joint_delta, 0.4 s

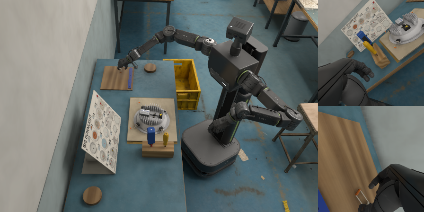R joints 91 67 -116 69 55 -44 37, 558 -596 43, -13 -38 -91, 95 -30 -1, 21, tips 13 16 104, 13 63 106, 5 36 62, -8 34 56, -18 33 50. L joints 123 93 -108 126 92 -67 10, 418 329 230, 0 0 -100, -91 42 0, 53, tips 13 -7 104, 20 -72 105, 5 -72 105, -9 -34 55, -18 -32 50. Torso joints 687. Base. Camera 1214 919 1410, -38 -56 -74, -86 51 5

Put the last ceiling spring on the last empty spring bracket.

R461475510366538544430499t500500500i500500500m500500500r500500499l500500500 L500500500500500500500501t500501500i500500500m500500500r500500499l501500499 B500500500
